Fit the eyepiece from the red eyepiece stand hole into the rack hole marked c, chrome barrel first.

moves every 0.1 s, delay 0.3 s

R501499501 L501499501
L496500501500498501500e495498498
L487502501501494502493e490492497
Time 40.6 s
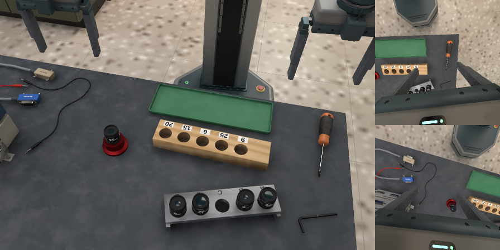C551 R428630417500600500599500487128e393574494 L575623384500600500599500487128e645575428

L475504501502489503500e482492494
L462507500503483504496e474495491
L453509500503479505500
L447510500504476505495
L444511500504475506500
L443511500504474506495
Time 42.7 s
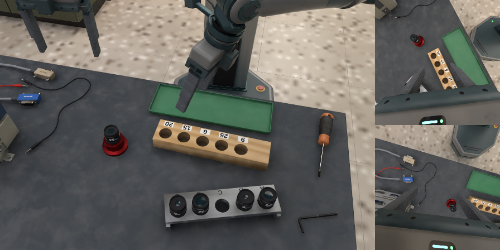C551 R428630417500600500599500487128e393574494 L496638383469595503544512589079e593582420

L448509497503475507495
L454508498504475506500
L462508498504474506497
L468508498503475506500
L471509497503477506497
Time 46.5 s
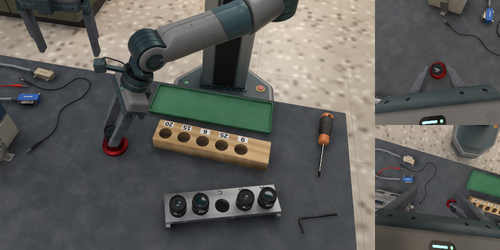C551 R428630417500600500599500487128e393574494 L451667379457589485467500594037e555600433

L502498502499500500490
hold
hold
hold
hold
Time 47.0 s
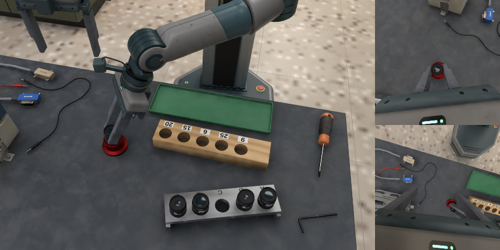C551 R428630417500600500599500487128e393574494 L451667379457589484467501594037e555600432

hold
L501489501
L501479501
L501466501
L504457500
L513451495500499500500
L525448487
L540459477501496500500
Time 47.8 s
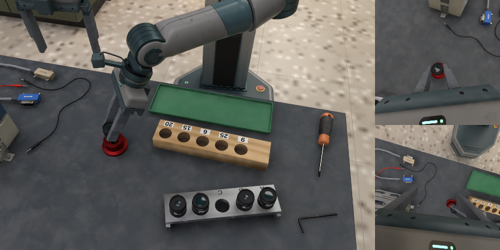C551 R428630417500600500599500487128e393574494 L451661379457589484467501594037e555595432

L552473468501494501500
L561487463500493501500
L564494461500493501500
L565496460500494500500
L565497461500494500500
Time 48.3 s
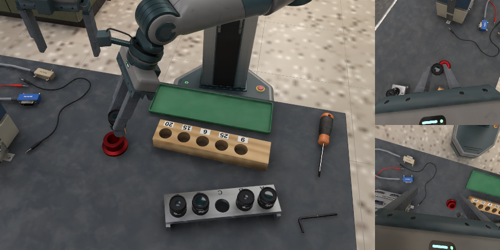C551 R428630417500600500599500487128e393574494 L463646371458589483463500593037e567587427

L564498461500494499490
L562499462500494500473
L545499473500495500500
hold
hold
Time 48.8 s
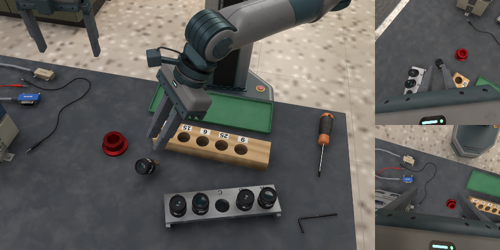C551 R428630417500600500599500487128e393574494 L487645354459589479455500589010e583587422

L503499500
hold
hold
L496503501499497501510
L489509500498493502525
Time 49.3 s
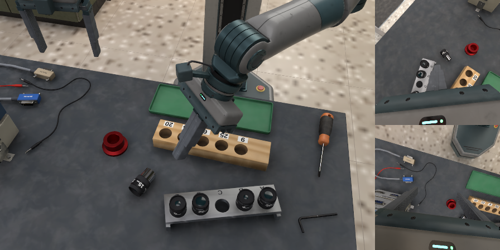C551 R428630417500600500599500487128e393574494 L496645348460589478452500588000e586588421

L478518500497488503500
L469524498496484504518
L463529498496481505500
L460531497495479505516
L461531497495478505500
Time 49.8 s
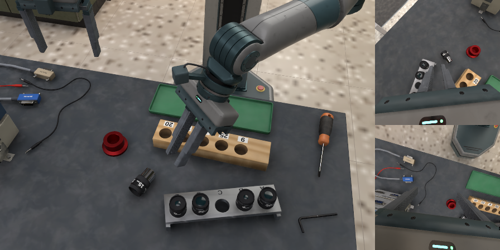C551 R428630417500600500599500487128e393574494 L492648348460588473445501584039e583590422

L463530497494479505507
L469523498495483505500
L477517499496487504500
L487510500
L495504500498496501500
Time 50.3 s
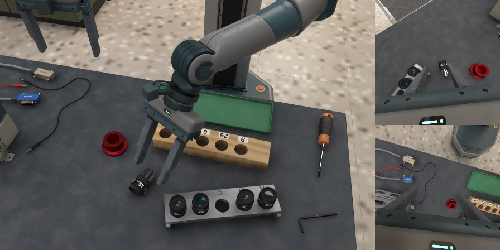C551 R428630417500600500599500487128e393574494 L476661347464583458424501565066e568596426

hold
hold
hold
hold
hold
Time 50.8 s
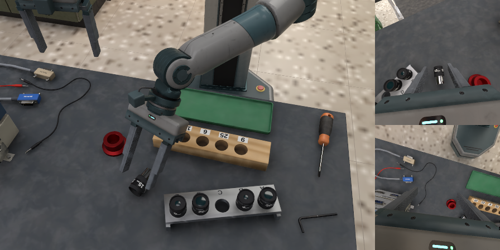C551 R428630417500600500599500487128e393574494 L471665346466581452418500558066e563598428

L501506502500500500497
L501514502500500500494
L501523503
L501527503
L501526503
L502522502
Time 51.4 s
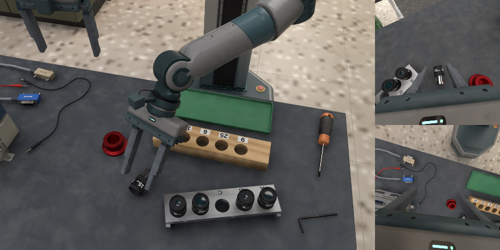C551 R428630417500600500599500487128e393574494 L471668346466581452418500558060e562601429

L502515502
L502507502500499500497
hold
L502499502500500500460
L502499501500500500460
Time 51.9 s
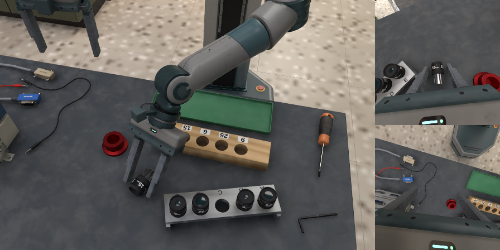C551 R428630417500600500599500487128e393574494 L471677346466581452418500558057e561606430

L501498501500500500490
L502498501500500500490
L501498502500500500490
hold
hold
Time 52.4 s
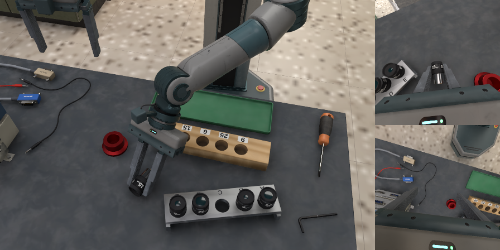C551 R428630417500600500599500487128e393574494 L471677346467581452418500557037e560606430

hold
hold
hold
hold
L502498503
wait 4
L502488502
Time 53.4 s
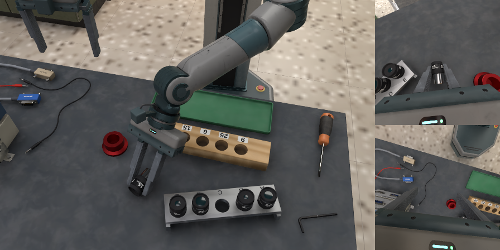C551 R428630417500600500599500487128e393574494 L471677347467581452418500558037e560606430

L503477502
L507460504
L513450507500501500500
L523451512500504500500
L532460516500509500500
L541474520501515500500
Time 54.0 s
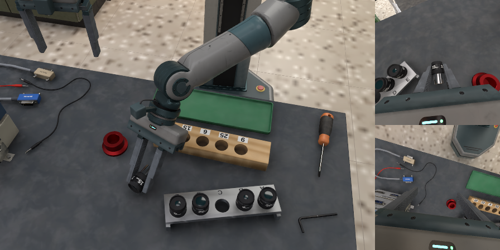C551 R428630417500600500599500487128e393574494 L472670347467581452418500557037e565600428

L547485523501520501500
L554493527501522501500
L560497530501523501500
L565499532501524500500
L567499533501524500500
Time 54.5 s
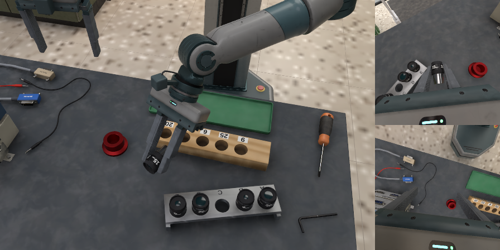C551 R428630417500600500599500487128e393574494 L485658352460581457428501569037e591592420

Re501501498 L568500534501524500500e578506509
L568501534501524500500
L568500534501524500500
L568500534501524500500
L568500533501524500500
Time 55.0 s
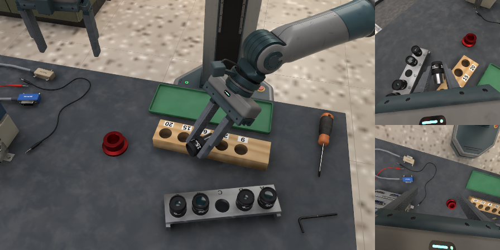C551 R428630417500600500599500487128e393575494 L510658364449581472453501588037e625593421

L569500533500524500500
L569500534500524500500
L568500534500524501500
L566501533501524500500
L561503530501524500500
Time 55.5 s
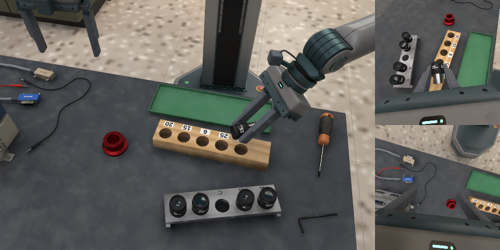C551 R428630417500600500599500487128e393575494 L537658375443581489483501598037e650597429

L553507526501522500500
L545515522501518500500e520510515
L535527517501512501500e516512513
L527538513e512516511
L517540508e506521508
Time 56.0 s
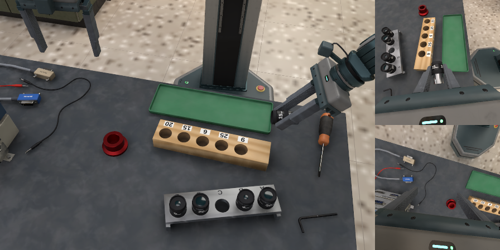C551 R428630417500600500599500487128e393575494 L562659386442581508513500599037e666602438

L509535505e501519504
L504527503
L501519502499500499500
L500511501
hold
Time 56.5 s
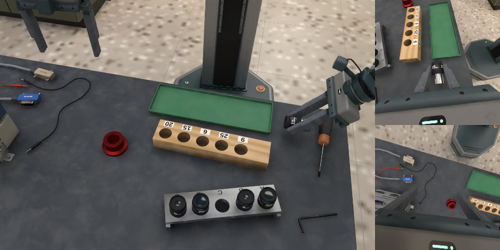C551 R428630417500600500599500487128e393574494 L570673389442581513521500598037e669608441

hold
L501499501
hold
hold
hold
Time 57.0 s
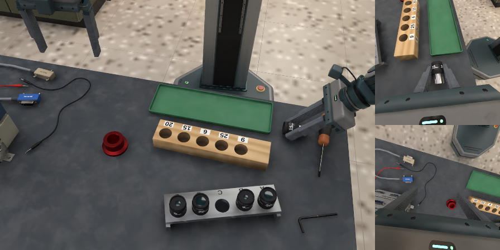C551 R428630417500600500599500487128e393575494 L570677390443581512521500598037e669609441

hold
L499499500
hold
hold
L500499500
hold
hold
hold
L500499501500500500517
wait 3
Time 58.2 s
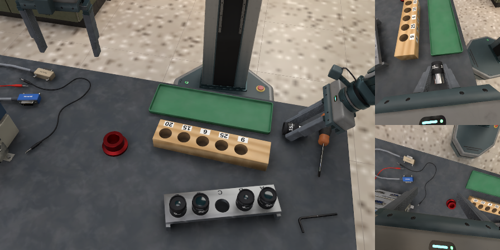C551 R428630417500600500599500487128e393575494 L570677389443581512521500598037e668609441

L501499501500500498500
L501498501499500493500
L500497501498500487500
L500497501496500481503
L500496501495500478500
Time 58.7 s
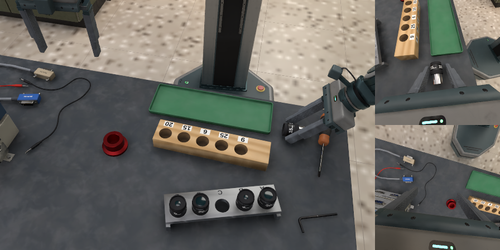C551 R428630417500600500599500487128e393575494 L570677389444582512521500598054e668608440

L501497500495500475500
L501497501495500474500
L501497500495500474500
L501497501495500474500
L502498500495500474500
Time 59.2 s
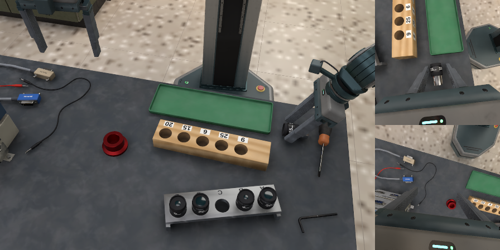C551 R428630417500600500599500487128e393575494 L570677389467594507521500598057e659599433

L501498501495500474500e452479478
L501498500495500474500
L501498501495500474500
L502498500495500474500
L502499501495500474500
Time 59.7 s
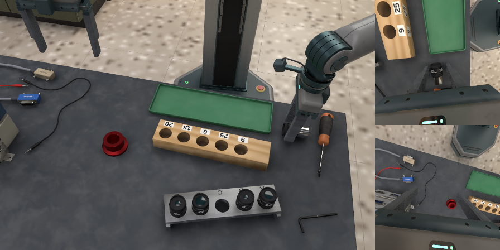C551 R428630417500600500599500487128e393574494 L570676389501600500521500598057e643590426

L501499501495500474500
L501499501495500474500
L501499501495500474500
L501499501495500474500
L501500501495500475500
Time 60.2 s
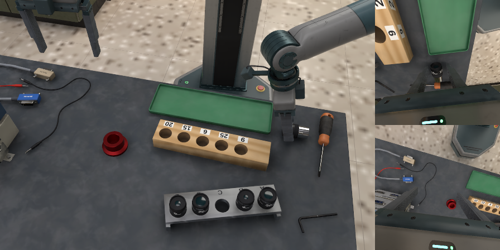C551 R428630417500600500599500487128e393574494 L570676389535593493521500598057e621586420

L500500501495500476500
L500501501496500479500
L500501501497501484500
L501500501498501490500
hold
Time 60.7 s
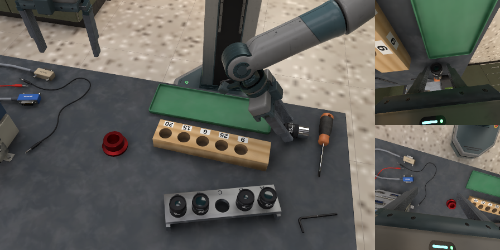C551 R428630417500600500599500487128e393574494 L570676389564575487521500598057e600589419

hold
hold
hold
hold
hold
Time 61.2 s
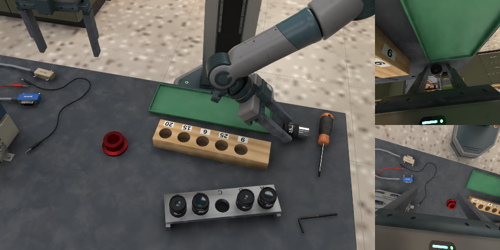C551 R428630417500600500599500487128e393574494 L570677389573567484522500598057e594591420

L501500501
L502500501
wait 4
L501499501500500500460
L501499501500500500460
L501499501500500500460
hold
